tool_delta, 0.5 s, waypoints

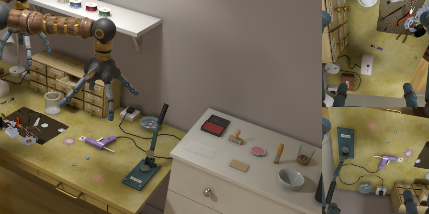R -129 824 1326, 0 100 0, -44 0 90, 195, tips 0 -110 179, 143 0 160, 0 109 179, -143 0 160. L -535 876 1773, 0 100 0, 44 0 -90, 195, tips 0 110 179, 110 0 179, 0 -110 179, -110 0 179. Camera 1184, 6 53 85, 99 -12 0

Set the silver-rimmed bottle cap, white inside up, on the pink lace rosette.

R500500526500500500500t500500500i504500496r496500496 L500499501500500500500
